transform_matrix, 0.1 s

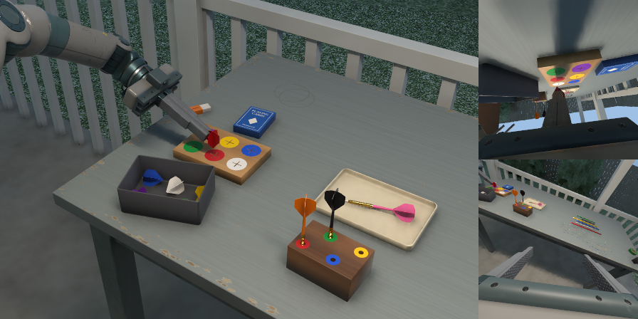R 638 -34 229, 41 70 -58, 90 -40 15, 128. L 353 819 74, 76 -46 -46, 52 86 1, 0. Camera 446 -143 741, -2 79 -61, 100 2 0
right matrix: 0.125 0.902 0.412 0.638 0.584 -0.403 0.704 -0.034 0.802 0.153 -0.578 0.229; gripper: 0.128
left matrix: -0.387 0.518 0.763 0.353 0.243 0.855 -0.457 0.819 -0.889 0.008 -0.457 0.074; gripper: 0.000

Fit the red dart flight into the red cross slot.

right matrix: 0.124 0.902 0.413 0.638 0.584 -0.403 0.705 -0.034 0.802 0.154 -0.577 0.228
left matrix: -0.375 0.509 0.775 0.355 0.237 0.861 -0.450 0.823 -0.896 0.015 -0.443 0.058
